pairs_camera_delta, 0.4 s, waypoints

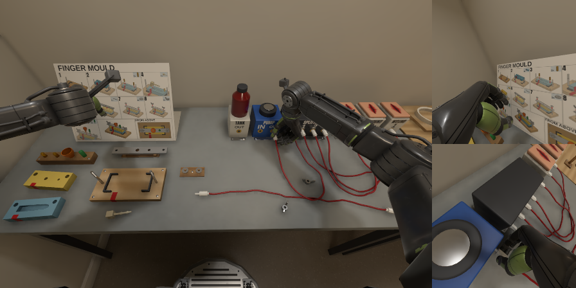R 241 -32 719, -45 54 71, 89 19 42, 8, tips 16 36 124, 18 60 126, 4 59 125, -13 52 122, -28 53 110. L -365 -109 553, -8 22 97, 75 65 -8, 25, tips 15 -27 125, 21 -66 125, 4 -67 125, -12 -67 122, -28 -69 109. Base. Head 0 50. Camera 576, 0 -64 -77

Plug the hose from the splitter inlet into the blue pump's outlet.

R: position x=-1 y=-7 z=+5 rotation rx=+0.2 ry=+0.1 rz=+0.0 grip=-8 thumb thumb_x=+3 thumb_y=+33 thumb_z=-17 index index_x=+2 index_y=-22 index_z=-9 middle middle_x=+0 middle_y=-11 middle_z=-5 ring ring_x=+0 ring_y=+0 ring_z=+0 little little_x=+0 little_y=+0 little_z=+0 | L: position x=+0 y=+0 z=+0 rotation rx=-0.1 ry=+0.1 rz=+0.0 grip=+1 thumb thumb_x=+0 thumb_y=+0 thumb_z=+0 index index_x=+0 index_y=-1 index_z=+0 middle middle_x=-1 middle_y=+0 middle_z=+0 ring ring_x=+0 ring_y=+0 ring_z=+0 little little_x=+0 little_y=+0 little_z=+0 | base forward=+0 left=+0 turn_left=+0.0
